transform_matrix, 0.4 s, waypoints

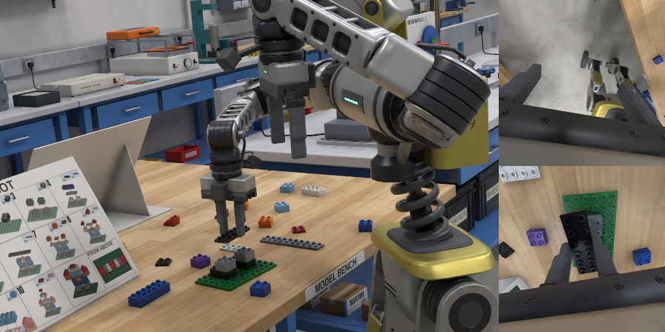R 320 -229 93, 0 0 -100, -74 67 0, 31. L 310 290 380, 0 0 -100, 0 -100 0, 110. Base. Camera 594 1448 628, -18 -96 -23, -97 21 -8
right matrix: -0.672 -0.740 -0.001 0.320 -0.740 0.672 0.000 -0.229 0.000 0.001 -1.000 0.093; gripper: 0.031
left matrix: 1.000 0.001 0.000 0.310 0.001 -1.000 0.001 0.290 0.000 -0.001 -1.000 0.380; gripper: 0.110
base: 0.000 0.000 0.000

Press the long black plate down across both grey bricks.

right matrix: -0.772 -0.636 0.004 0.323 -0.636 0.772 0.005 -0.203 -0.006 0.001 -1.000 0.068; gripper: 0.021
left matrix: 1.000 0.001 0.000 0.310 0.001 -1.000 0.000 0.290 0.000 0.000 -1.000 0.380
